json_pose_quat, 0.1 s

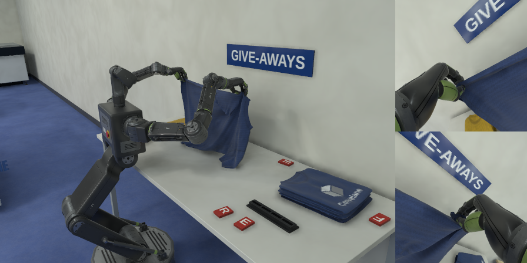R 595 -317 428, 59 1 -81, 81 0 59, 0, tips 16 45 122, 22 59 126, 4 59 126, -13 50 122, -27 53 109. L 544 251 421, 57 7 -82, -81 -11 -57, 0, tips 16 -47 121, 21 -58 126, 5 -55 124, -12 -50 122, -28 -53 110. Base. Camera -425 -1683 828, 45 83 -34, 87 -49 -3
{"right": {"position": [0.595, -0.317, 0.428], "rotation": [0.217, 0.670, 0.674, 0.220], "gripper": 0.000, "thumb": [0.016, 0.045, 0.122], "index": [0.022, 0.059, 0.126], "middle": [0.004, 0.059, 0.126], "ring": [-0.013, 0.050, 0.122], "little": [-0.027, 0.053, 0.109]}, "left": {"position": [0.544, 0.251, 0.421], "rotation": [0.224, -0.719, 0.628, -0.198], "gripper": 0.000, "thumb": [0.016, -0.047, 0.121], "index": [0.021, -0.058, 0.126], "middle": [0.005, -0.055, 0.124], "ring": [-0.012, -0.050, 0.122], "little": [-0.028, -0.053, 0.110]}, "base": [0.000, 0.000, 0.000]}

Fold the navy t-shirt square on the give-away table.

{"right": {"position": [0.589, -0.320, 0.429], "thumb": [0.021, 0.082, 0.098], "index": [0.019, 0.031, 0.113], "middle": [0.005, 0.044, 0.119], "ring": [-0.013, 0.051, 0.121]}, "left": {"position": [0.546, 0.253, 0.422], "thumb": [0.021, -0.080, 0.099], "index": [0.020, -0.032, 0.113], "middle": [0.005, -0.044, 0.119], "ring": [-0.013, -0.051, 0.122], "little": [-0.027, -0.054, 0.109]}}
